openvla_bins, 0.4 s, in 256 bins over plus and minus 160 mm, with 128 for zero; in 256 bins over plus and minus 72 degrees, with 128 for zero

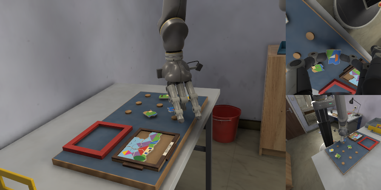R 126 45 862, 10 94 31, 20 29 -94, 36, tips 0 -31 158, 30 116 164, 0 28 160, -30 119 162. Base. Camera 1182, -9 -93 -35

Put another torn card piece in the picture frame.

100 158 60 122 72 107 35 128 128 128 128 128 128 128 128 128 128 128 128 128 128 128
